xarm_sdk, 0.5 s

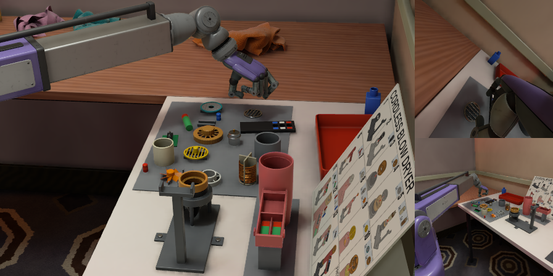R 651 602 42, 2 0 -100, 99 10 2, 25, tips 16 18 106, 16 79 105, 6 36 87, -8 31 78, -18 32 70. Base. Camera 1076 -865 795, -31 82 -49, 94 33 -4
arm.set_servo_cartesian([650.6, 602.4, 42.3, 179.0, 0.0, 95.7])
arm.set_gripper_position(225)
arm.move_thumb(16.1, 17.7, 106.3)
arm.move_index(16.4, 78.6, 105.3)
arm.move_middle(6.3, 36.1, 86.6)
arm.move_ring(-8.4, 31.1, 78.4)
arm.move_little(-18.0, 32.4, 70.3)
base.move(0.0, 0.0, 0.0)

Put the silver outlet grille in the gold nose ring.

arm.set_servo_cartesian([650.1, 602.3, 30.7, 179.0, 0.0, 95.3])
arm.move_thumb(15.9, 17.4, 106.1)
arm.move_middle(6.3, 36.2, 86.8)
arm.move_ring(-8.4, 30.9, 78.0)
arm.move_little(-17.7, 32.7, 70.9)
base.move(0.0, 0.1, 0.0)
